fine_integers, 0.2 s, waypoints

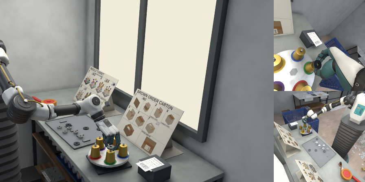R 357 -624 138, 0 0 -100, 26 -97 0, 29, tips 15 25 124, 24 69 126, 6 68 126, -10 42 58, -21 41 52. Base. Camera -465 -1547 827, 69 65 -31, 70 -71 7
35703,-62370,13752,31122,4141,-41,2857,1538,2495,12426,2408,6855,12578,649,6848,12553,-989,4220,5758,-2130,4079,5215,0,0,0

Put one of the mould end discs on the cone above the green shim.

35715,-62398,12785,31109,4140,-48,1340,1621,3122,12317,2270,6450,12504,639,6570,12448,-1003,4229,5756,-2093,4071,5211,-5,1,-2
